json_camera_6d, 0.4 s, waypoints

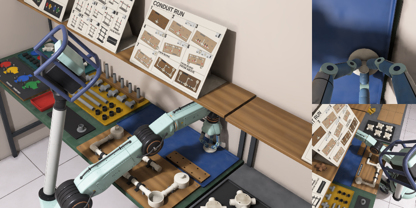R 256 192 1894, -1 81 59, 97 -14 20, 13, tips 0 -14 146, 11 7 145, -14 9 146. Base. Camera 1294, 0 -81 -58
{"arm": {"position": [0.256, 0.192, 1.894], "rotation": [-0.242, -0.573, 0.783, 0.970, -0.139, 0.199], "gripper": 0.013, "thumb": [0.000, -0.014, 0.146], "index": [0.011, 0.007, 0.145], "middle": [-0.014, 0.009, 0.146]}, "base": [0.000, 0.000, 0.000]}

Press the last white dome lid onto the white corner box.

{"arm": {"position": [0.255, 0.181, 1.883], "rotation": [-0.249, -0.677, 0.693, 0.949, -0.314, 0.034], "gripper": 0.020, "thumb": [0.000, 0.013, 0.128], "index": [-0.020, -0.011, 0.119], "middle": [0.019, -0.011, 0.118]}, "base": [0.000, 0.000, 0.000]}
